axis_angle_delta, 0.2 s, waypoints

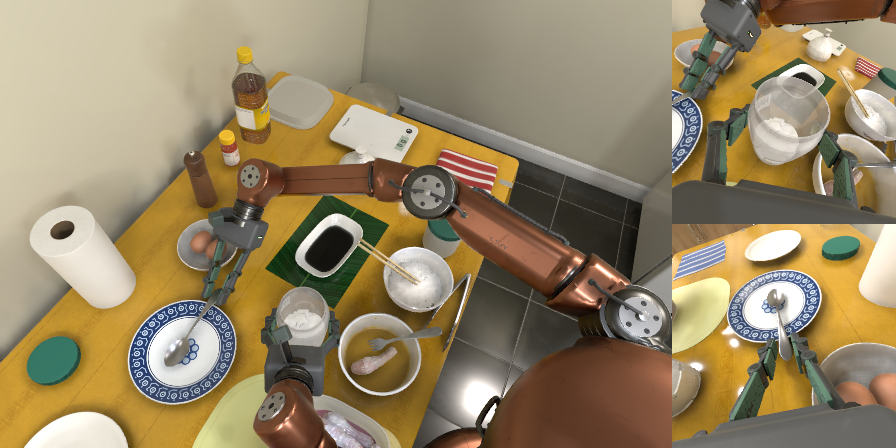R 842 -40 37, 1 77 -64, 100 -1 0, 26. L 633 -54 99, 34 -74 -57, -91 -42 1, 99. Camera 452 228 928, 23 -51 -83, -89 -46 4

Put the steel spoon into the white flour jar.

right position: 0.0 -0.6 -0.5; rotation: -0.21 -0.97 0.07 0.1
left position: 0.0 0.0 0.0; rotation: 0.20 -0.97 0.14 0.2; gripper: 9.2
